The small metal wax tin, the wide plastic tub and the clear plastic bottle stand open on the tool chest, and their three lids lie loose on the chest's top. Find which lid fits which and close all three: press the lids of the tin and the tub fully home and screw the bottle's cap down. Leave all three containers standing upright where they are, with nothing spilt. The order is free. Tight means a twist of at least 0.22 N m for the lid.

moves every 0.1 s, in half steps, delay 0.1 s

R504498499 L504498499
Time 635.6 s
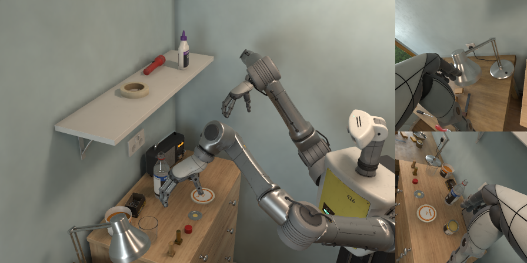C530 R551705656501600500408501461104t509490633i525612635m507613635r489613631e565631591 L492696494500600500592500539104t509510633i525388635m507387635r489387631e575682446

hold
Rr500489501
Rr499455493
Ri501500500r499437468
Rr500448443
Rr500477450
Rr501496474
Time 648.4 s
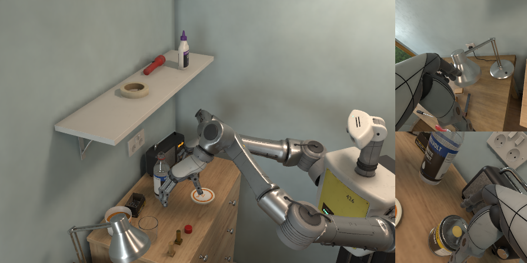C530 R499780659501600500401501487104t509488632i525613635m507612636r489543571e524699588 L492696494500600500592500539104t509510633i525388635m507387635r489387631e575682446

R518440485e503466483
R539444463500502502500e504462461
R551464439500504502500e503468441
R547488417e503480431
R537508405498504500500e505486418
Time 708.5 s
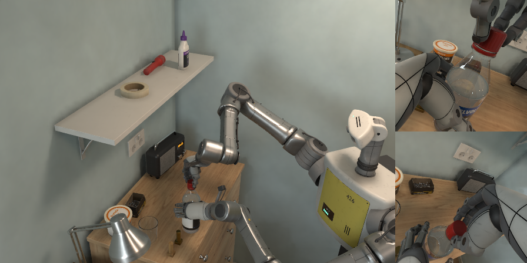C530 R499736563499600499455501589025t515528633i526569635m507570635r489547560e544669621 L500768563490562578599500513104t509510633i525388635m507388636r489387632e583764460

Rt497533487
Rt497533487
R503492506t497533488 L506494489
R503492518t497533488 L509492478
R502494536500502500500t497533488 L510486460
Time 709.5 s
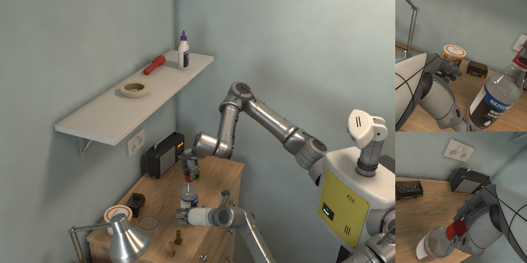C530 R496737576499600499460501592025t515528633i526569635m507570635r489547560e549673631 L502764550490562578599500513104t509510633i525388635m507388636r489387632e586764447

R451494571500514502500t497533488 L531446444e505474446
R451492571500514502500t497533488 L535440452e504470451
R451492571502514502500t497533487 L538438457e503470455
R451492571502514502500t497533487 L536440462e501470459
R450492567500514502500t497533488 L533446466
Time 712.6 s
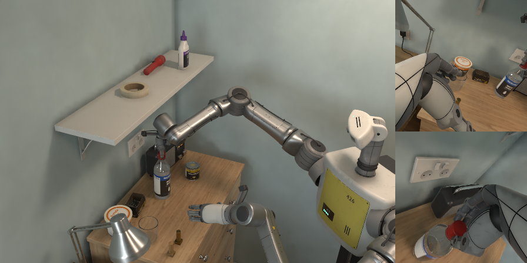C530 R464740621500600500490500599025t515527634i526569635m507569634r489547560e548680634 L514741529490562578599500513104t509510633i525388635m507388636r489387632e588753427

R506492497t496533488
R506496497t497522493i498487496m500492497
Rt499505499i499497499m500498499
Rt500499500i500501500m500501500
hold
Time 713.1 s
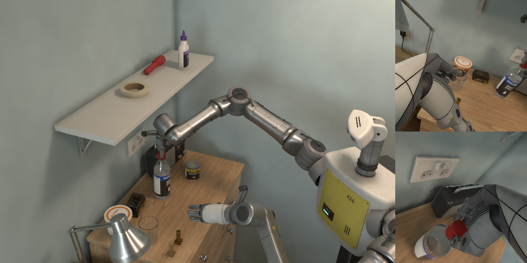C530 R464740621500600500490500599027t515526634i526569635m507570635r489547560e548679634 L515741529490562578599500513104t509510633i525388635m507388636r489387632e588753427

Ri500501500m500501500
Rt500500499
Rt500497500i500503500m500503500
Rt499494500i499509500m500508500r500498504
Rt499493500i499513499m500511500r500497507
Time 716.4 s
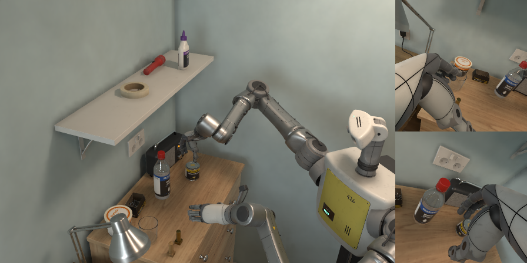C530 R497735607499600501443499582064t512511633i526591635m507590635r489544571e571680654 L515741528490562578599500513104t509510633i525388635m507388636r489387632e588753427

R528496487500488498500
hold
hold
hold
hold
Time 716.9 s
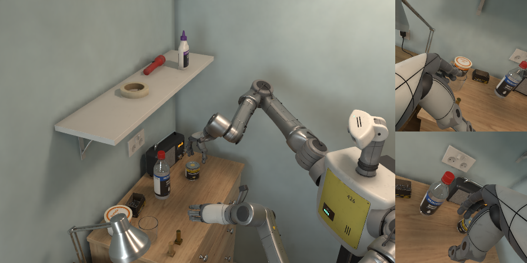C530 R503734605500600500435500576064t512511633i526591635m507590635r489544571e575681657 L515741529490562578599500513104t509510633i525388635m507388636r489387632e588753427

hold
hold
R504498497
hold
hold
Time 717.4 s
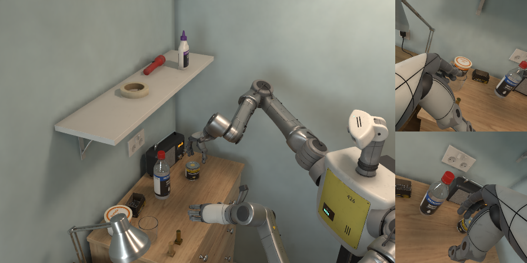C530 R503734605500600500435500576064t512511633i526591635m507590635r489544571e575681657 L515740529490562578599500513104t509510633i525388635m507388636r489387632e588753427

hold
hold
hold
hold
hold
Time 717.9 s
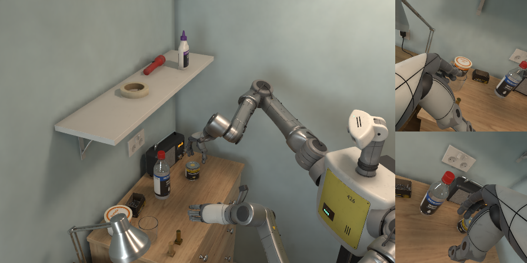C530 R503734605500600500435500576064t512511633i526591635m507590635r489544571e575681657 L515741529490562578599500513104t509510633i525388635m507388636r489387632e588753427

done
